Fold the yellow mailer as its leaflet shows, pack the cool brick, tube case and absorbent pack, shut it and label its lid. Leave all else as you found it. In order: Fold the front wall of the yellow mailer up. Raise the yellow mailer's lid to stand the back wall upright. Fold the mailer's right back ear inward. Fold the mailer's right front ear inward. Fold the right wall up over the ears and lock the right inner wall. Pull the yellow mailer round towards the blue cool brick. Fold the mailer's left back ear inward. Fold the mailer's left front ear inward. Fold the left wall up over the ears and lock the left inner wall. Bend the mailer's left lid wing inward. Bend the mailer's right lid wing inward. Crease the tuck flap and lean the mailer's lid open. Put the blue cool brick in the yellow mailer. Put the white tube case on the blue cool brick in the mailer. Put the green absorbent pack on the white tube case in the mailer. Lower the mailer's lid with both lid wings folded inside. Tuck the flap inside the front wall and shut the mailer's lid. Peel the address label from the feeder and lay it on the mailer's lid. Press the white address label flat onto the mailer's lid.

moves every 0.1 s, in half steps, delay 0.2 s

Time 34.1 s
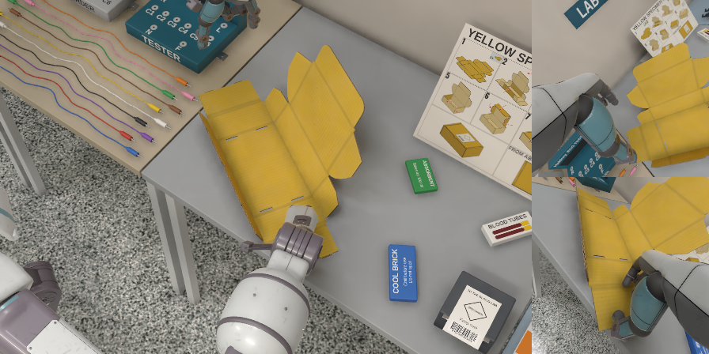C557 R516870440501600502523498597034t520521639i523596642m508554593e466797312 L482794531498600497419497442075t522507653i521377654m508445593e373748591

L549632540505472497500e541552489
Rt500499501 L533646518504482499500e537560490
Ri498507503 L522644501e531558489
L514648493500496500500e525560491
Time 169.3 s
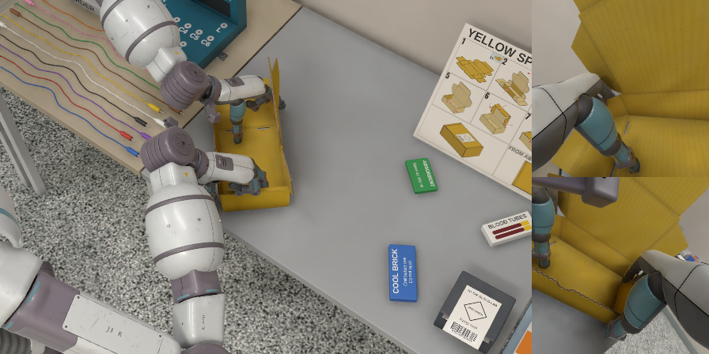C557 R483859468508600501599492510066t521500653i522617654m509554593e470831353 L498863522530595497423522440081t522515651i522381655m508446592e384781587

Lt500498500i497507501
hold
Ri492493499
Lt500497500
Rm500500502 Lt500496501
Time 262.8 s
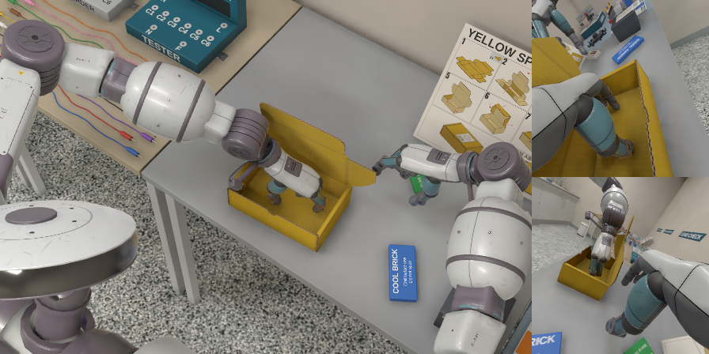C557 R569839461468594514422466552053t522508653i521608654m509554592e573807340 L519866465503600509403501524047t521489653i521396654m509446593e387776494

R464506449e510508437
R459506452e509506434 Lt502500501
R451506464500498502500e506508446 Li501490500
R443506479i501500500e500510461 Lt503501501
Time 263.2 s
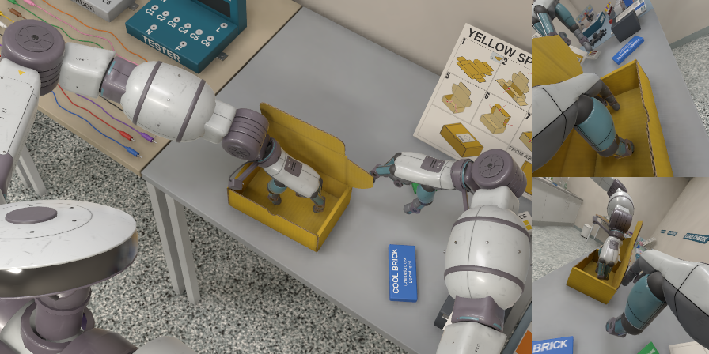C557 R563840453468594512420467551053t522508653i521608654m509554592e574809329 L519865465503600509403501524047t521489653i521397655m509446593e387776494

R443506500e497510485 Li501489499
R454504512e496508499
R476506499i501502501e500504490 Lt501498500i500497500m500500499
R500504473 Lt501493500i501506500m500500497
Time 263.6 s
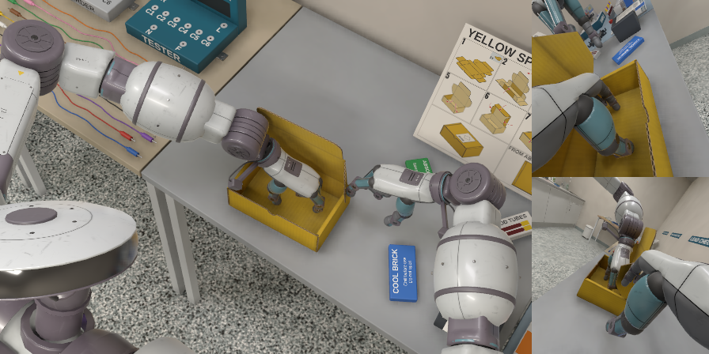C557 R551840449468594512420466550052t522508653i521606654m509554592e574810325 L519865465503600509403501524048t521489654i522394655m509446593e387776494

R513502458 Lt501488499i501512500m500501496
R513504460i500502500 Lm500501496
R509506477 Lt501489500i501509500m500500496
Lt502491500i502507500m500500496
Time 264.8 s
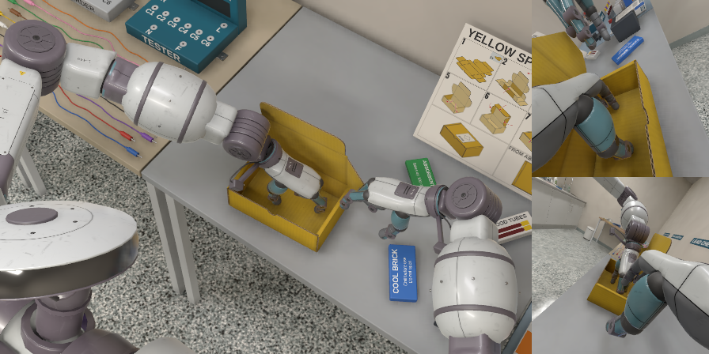C557 R550840441467594512420466550053t522508653i522608654m509554592e575810316 L519866465503600509403501524050t520491653i520395654m509445586e387776494

R501446467492526500500t500511500i500489500 L493482511498490502500t502502500i501498500m500500505
R502424480485544501500t500511500i500489500 L473474519494468501500i500498500
R502414498483556502500t500511500i500489500e516440448 L449476526491448502500t500503500
R499414512485560503500t500509500i501489500e515438458 L432490538489438502500
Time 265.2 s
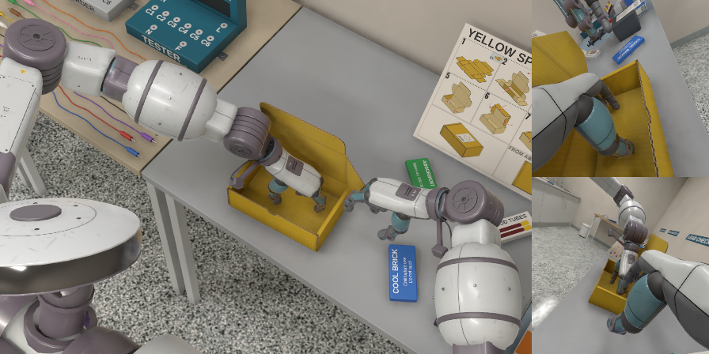C557 R551833437469594512427468561039t522517653i522598654m509554592e577804306 L518864466501600507402500520050t522490653i521394654m509446591e384776494

R497424522487562505500t500509500i501489500 L440508540492446500500m500500501
R498436528488564508500t500508500i500497500 L461534530494466501500
R499440533490564508500t500503500i500497500 L482548515498484500500
R501442533492564508500t500502500i500498500 L497552505500494500500e501524496
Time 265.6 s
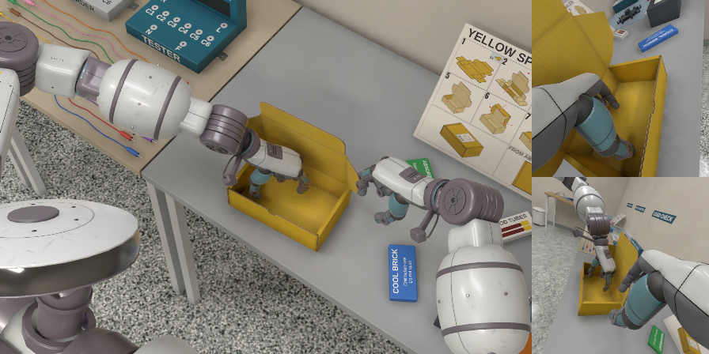C557 R551816439472595513459476588021t521528653i523585654m509554592e580793300 L506862473500600501402500482053t521493654i521392654m509446593e371780493

R497442534494566509500t500499500i500500501 L498546502
R496444538496566509500t500505499i500496499m500500499 L496546501i500497501
R494446544496566509500t500500501i500500501m500500501 Lt501498500
R493446550496566507500t500499500i500499500 Li501496501
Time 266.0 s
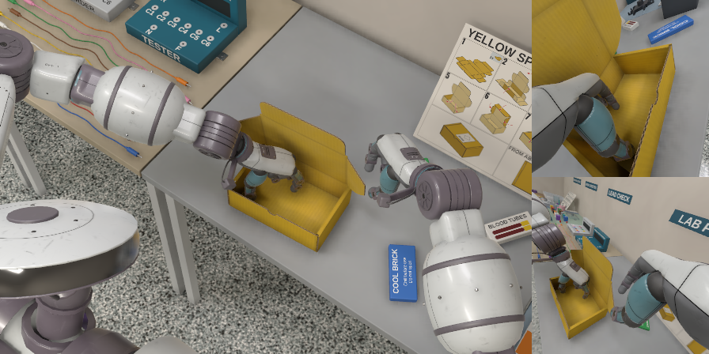C557 R550803445474594519503481598018t521531653i523584655m509554592e582786301 L506866473501600500402501478053t520494653i521394654m509446593e371781493

R472454559495556495500t500508498i501491498m500500499 Lt502498500i501496500
R434474575492534474500t500502500i500499500m499500500e501478644 Li501495500
R410494582487514458500e494476663
R414508575487500456500m500500501e489478643 Lt502497501i501495500
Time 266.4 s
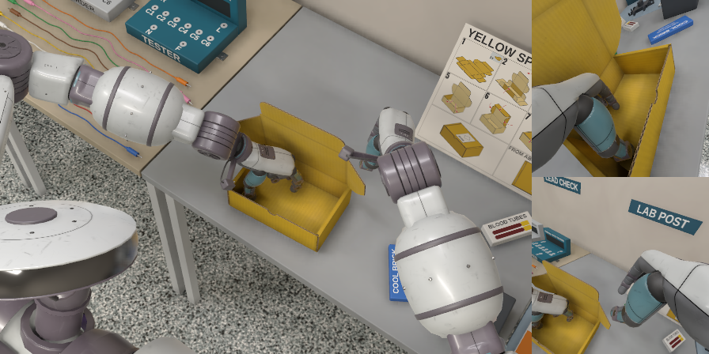C557 R546792454482595526542484589010t522536652i523578654m509554592e583783318 L506866473502600500402502478053t520493653i521394655m509446593e370782493

R441512552491494467500 Li501494500
R476510525496494483500
hold
hold
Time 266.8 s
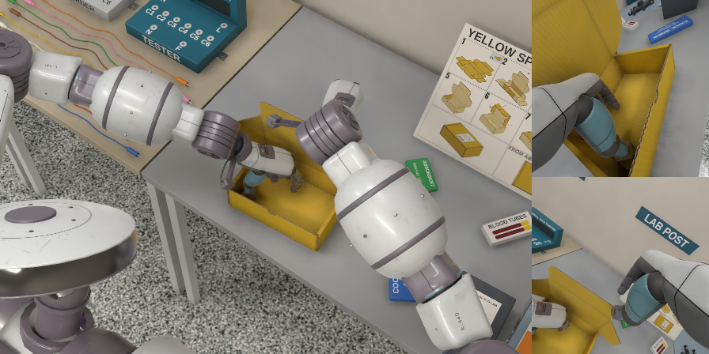C557 R531793466507598519538479590014t521534653i523582655m509554593e580780339 L505866474502600500402501478053t521492653i522393655m509446593e370781493

R505506505 Li501494500
Lt502497500
Li501493499
R505506507
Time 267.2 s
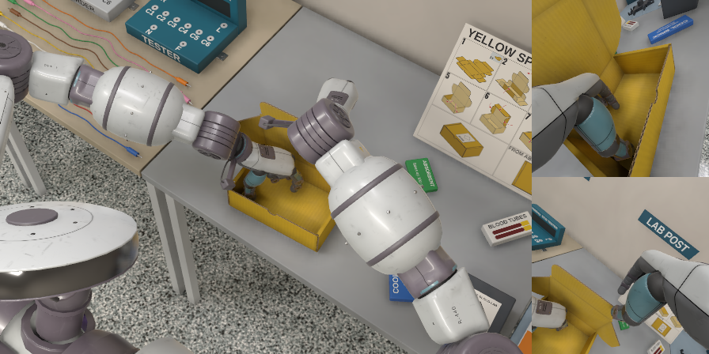C557 R531793465508598520537479591014t521534653i523582655m509554593e580780339 L506866474501600500402501478053t521493653i521393655m509446593e370782493

Li500493500
hold
R505506507 Lt502497501
hold
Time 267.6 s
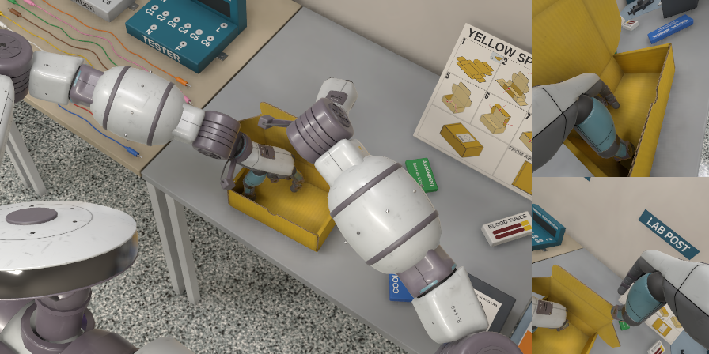C557 R531793466508598520537479591014t521534653i523582655m509554593e580780340 L505866474501600500402501478053t521493653i522393654m509446593e370781493

Li500493500
R507508506t500502500i500498500 Li500492500
R510530510t500506500i501494500
R513558513
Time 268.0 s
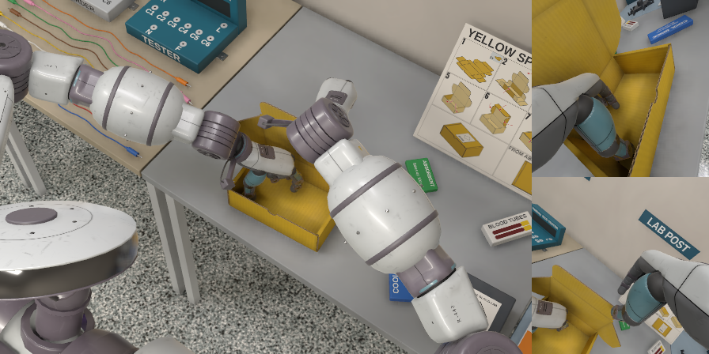C557 R531793466508598520537479591014t521534653i523582655m509554593e580780340 L505866474501600500402501478052t521492653i521393655m509446593e370781493

R515576516498500500500t500505500i501494500
R515574516t500505500i501494500e495530493
R511548513t500504500i501494500e497516495
R508524508t500505500i501494500e499504496 Li500491499
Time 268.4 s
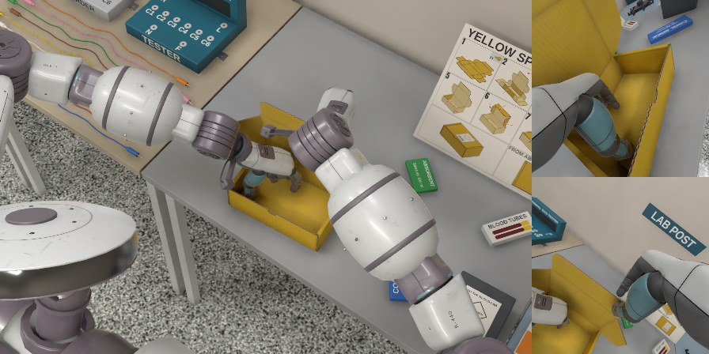C557 R532805467508598519537479591003t522541653i524574655m509554593e580786338 L505866474501600500402501478052t521492653i521393655m509446593e370781493

Rt500505500i500494500
Rt500505500i500494500
R505506507t500505500
Rt500504498i501495498 Lt503498501
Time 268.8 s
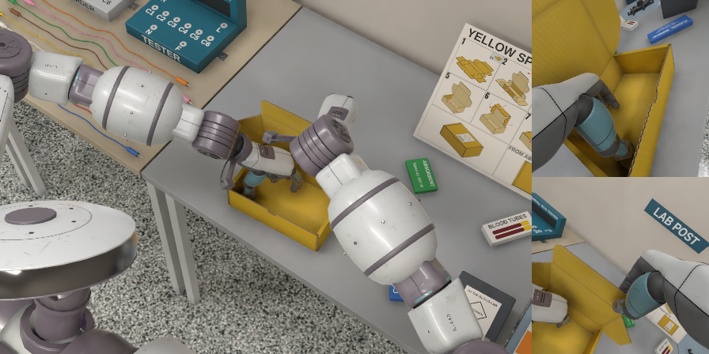C557 R533807468508598519537479591000t522546654i525568656m509554593e579786338 L505866474501600500402501478052t521492653i521393655m509446593e370781493

Rt501512495i502486495m500500497
Rt502520492i504478491m500499496 Li501490500
Rt502523491i504477490 Li501490499
Rm500500496
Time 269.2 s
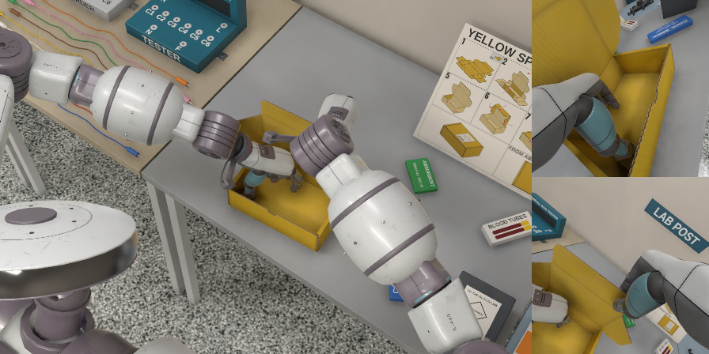C557 R533807468508598519537479591000t522547653i525566655m509554590e579786338 L505866474501600500402501478052t521492654i521393655m509446593e370781493

Rm500500496 Lt502500500i500495500
Rm500500496 Lt501496500i500504501m500500499
Rm500500496 Lt500492500i500509501m500501496
R507504514509500498500 Lt501491500i501510500
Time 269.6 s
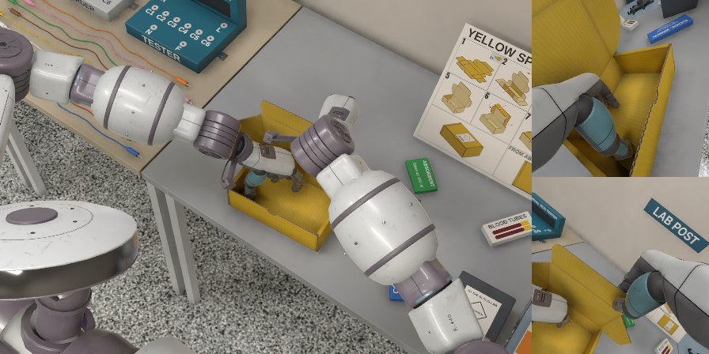C557 R533807468508598519537479590000t523547653i528565655m509554586e579786338 L506866474501600500402501478054t521493654i521391654m509446593e371781493

R516506528527500490500t501523491m500500496 Lm500500496
R526508541543498481500 Lm500500496
R529510545552498479500t501522492i501477490m500501497 Lt501491500i501506500m500500496
R529518545554498477500e486574462 Lt501493501i501505501m500500496
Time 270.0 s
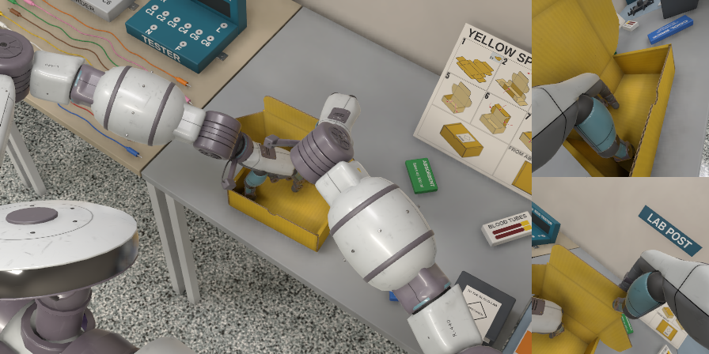C557 R536807472514593534536463586000t523548653i528566655m509554581e579791334 L506866473501600500402501478055t520494653i521392654m509446588e371781493

R529528543557500476500e480586461 Lt501494501i501504501
R528538541554500477500t502522492m500501499 Lt501495501i501503501m500499499
R527548537548498480500 Lt501496500m500499502
R524556532540498484500 Lt501495500i501504500
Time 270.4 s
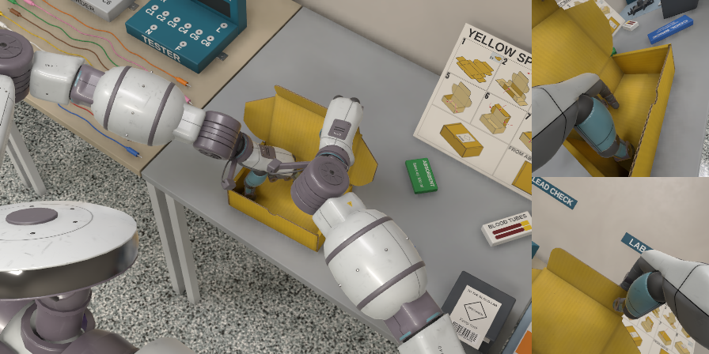C557 R541810481527572564528431567000t522548653i527566655m509555579e576806328 L506866473501600500402501478054t520493653i521391654m509446584e371781493

R521564527536498485500 Lt501494500i501505500m500500501
R518570522532500487500e453592481 Lt501495500i501504500
R514576520527500488500e452584485 Lt501496501
R513576517523500489500e453576490 Li501503501m500500501
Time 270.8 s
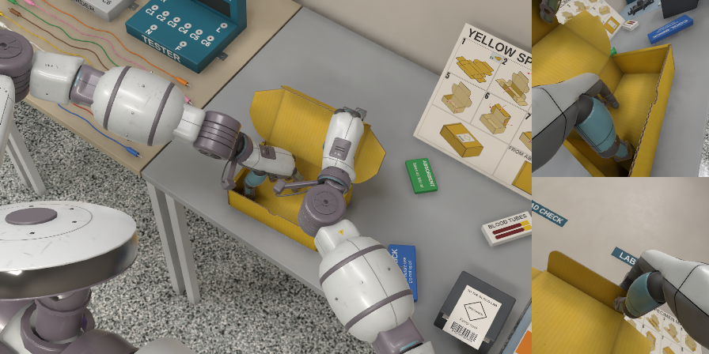C557 R544818486532552579520415548000t522550652i527568656m509556579e568824324 L506866473501600500402501478055t520494653i521391654m509445585e371781493

R513574517518498492500t503518493e455566492 Lt501497501m500500502
R511562515513498495500e466548497 Li500502501m500500503
R508540510507500497500 Lm500500503
hold
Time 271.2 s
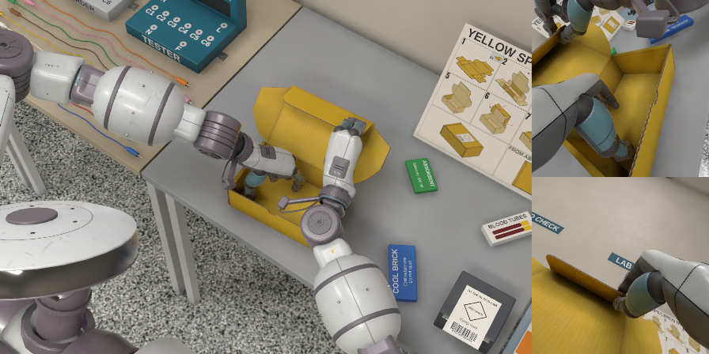C557 R546829489534538586515408535000t522550653i527568656m509556579e559836323 L506866474501600500402501478055t521494653i521392654m509446587e371781493

R503514503498500500500 Lm500500502
hold
R503506505500500500500 L503504505500500500500
hold
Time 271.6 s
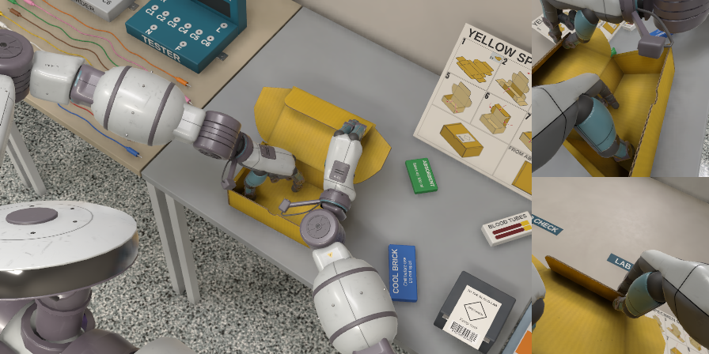C557 R546830489535537586514407534000t522550653i527568656m509556579e558838323 L506866473501600500402501478055t520494653i521392654m509446590e371781493

Lm500500499
hold
Rt504519492i503474488
hold
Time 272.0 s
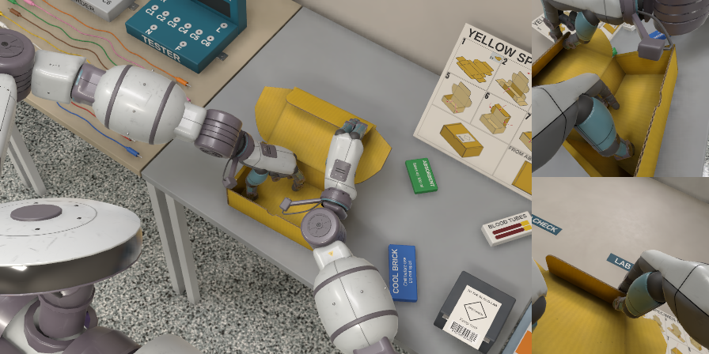C557 R547830490535536586514407533000t522550653i527567656m509556579e558838324 L506866474501600500402501478052t521492654i521393655m509446589e370782493

Ri503475489
hold
R500500500500500500500 L500500500
R500500500
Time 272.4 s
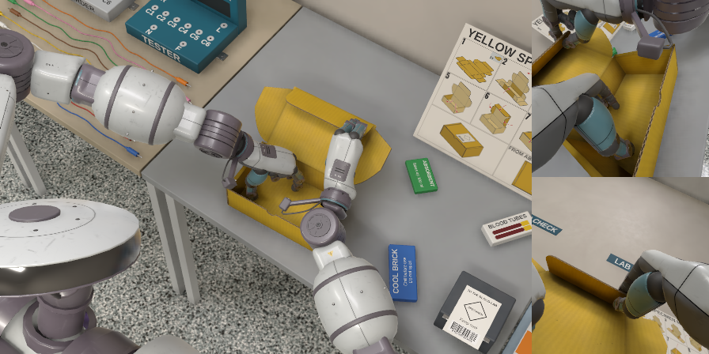C557 R547830490535536586514407533000t522549652i526566655m509556579e558838324 L506866474501600500402501478051t521491654i521393655m509446589e370782493

hold
hold
hold
R500500500500500500500 L500500500
hold
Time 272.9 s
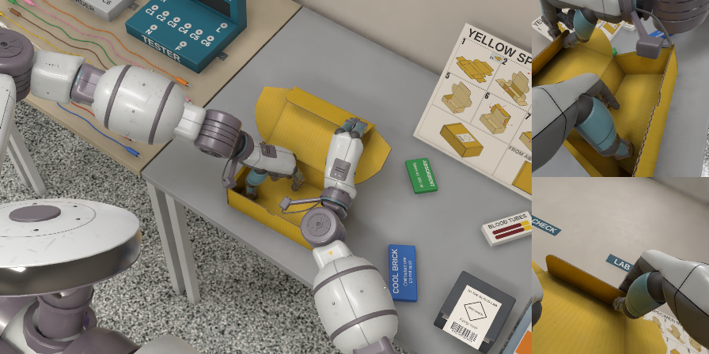C557 R547829490535536586514407533000t522549652i526566655m509556579e558838324 L506865474501600500402501478051t521491654i521393655m509446589e370781493

hold
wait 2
Rt502510497i501487496
Rt500499500i500499500 Lt500502500i500498500m500500502
Ri500500499 Lt500504500i500496500m500500503
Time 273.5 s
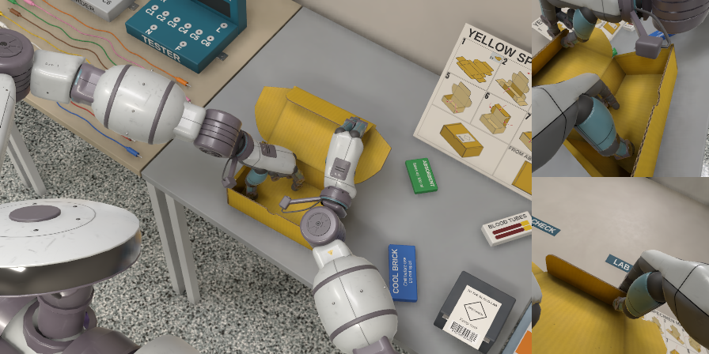C557 R547828490536536586515407532000t522549652i526567655m509556579e558838324 L506865474501600500402501478051t521491654i521393655m509446589e370781493

Ri500500499 Li500496500m499500503
Rt500499500i500500499 Lt500504500
Rt500498500 Lm500500501
Rt500495500i500502499m500500501 Lt500502499
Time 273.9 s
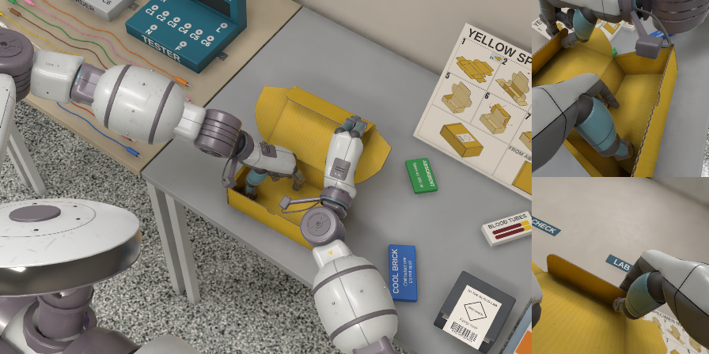C557 R547828490535536586514407533000t522548652i525570656m509556579e558838324 L506865474501600500402501478056t521494654i521390655m508446592e370781493

Rt500491501i499507499m500499506
Rt499488501i498511498m500500507
Rt500487501i498513498m500500507
Rt500487500i498514497m500501505
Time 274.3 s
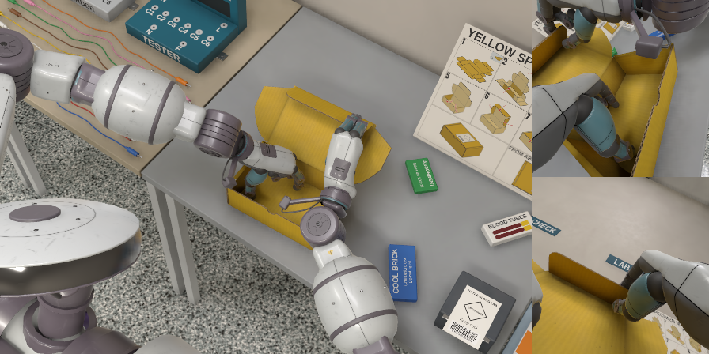C557 R547828490535536586514407533002t522543653i525576656m509555581e558838324 L506865474501600500402501478058t521496653i521389655m509446593e370781493

Rt500484500i498514498m500500503
Rt499481500i497515498m500499505
Rt499478500i497514499
Rt500477499i499514499
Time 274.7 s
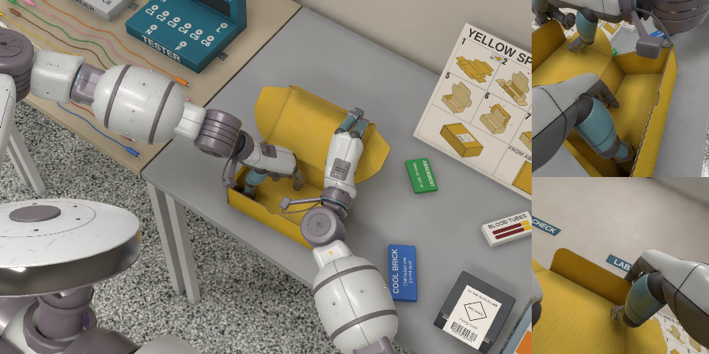C557 R547828490535536586514407533028t522528653i522596652m509555589e558838324 L506865474501600500402501478058t521496653i521389655m509446593e370781493

Rt500476498i499513500m500500501
Rt500477497i500512500 Lt501500501
Rt501481497i501502502
Rt498488498i502495502
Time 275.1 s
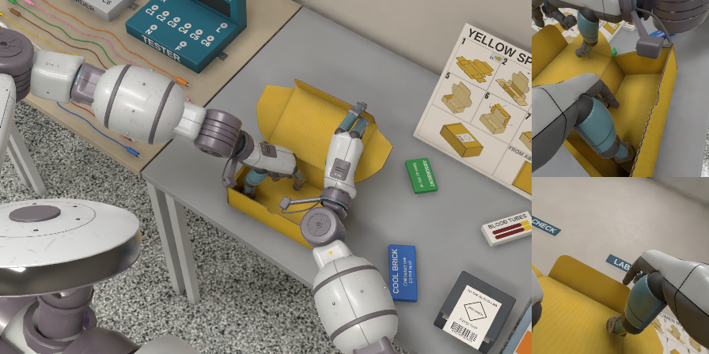C557 R547828490535536586515407533060t522504652i520614652m509554592e558838324 L506865474501600500402501478058t521496653i521389655m509446593e370781493

Rt497494499i501493502
Rt499494500
Rt502499501i500498501
Rt501501500
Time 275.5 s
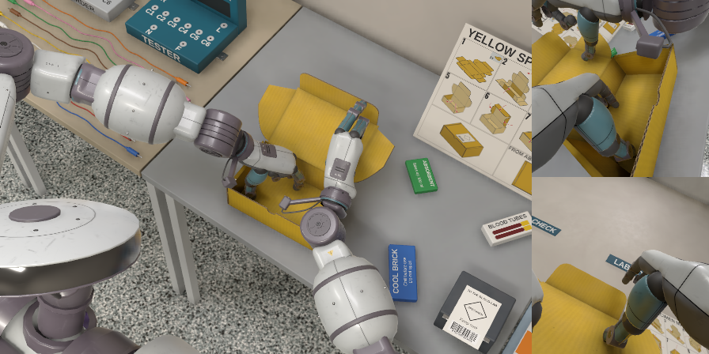C557 R547828490535536586515407533069t521494651i521612654m509554592e558838324 L506865474501600500402501478057t521495654i521389655m509446593e370781493

Rt500503500
Rt499504500
Rt499505500
Rt499505500 Lt500500499
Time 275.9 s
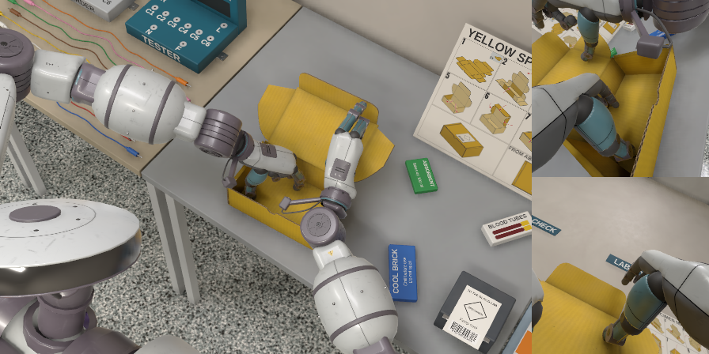C557 R547829490535536586515407533065t523497652i521610655m509554592e558838324 L506865474501600500402501478057t522495654i521389655m509446593e370781493

Rt499505500
Rt498504500
Rt498503500 Lt499501500
Rt498502500 Lt499502500
